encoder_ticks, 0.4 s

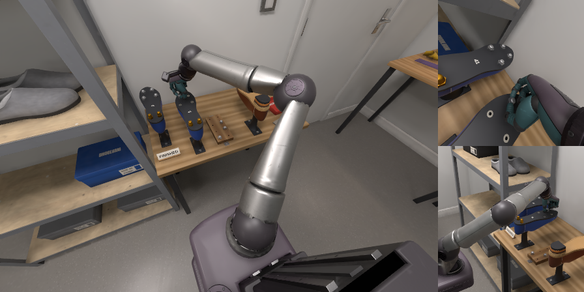R joints 45 52 79 78 -56 53 8, 661 30 168, -1 -1 -100, 93 38 -1, 4, tips 18 33 106, 19 60 108, 7 43 70, -10 40 62, -21 40 57. Torso joints 508. Base. Camera 11 122 626, 56 -25 -79, -40 -91 0
2559,2636,2952,2931,1414,2656,2143,4,18,33,106,19,60,108,7,43,70,-10,40,62,-21,40,57,508,0,0,2048

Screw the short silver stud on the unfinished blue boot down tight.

2316,2475,2658,2933,1289,2811,2925,0,19,40,102,20,49,103,7,43,66,-10,40,60,-21,40,54,508,0,0,2048
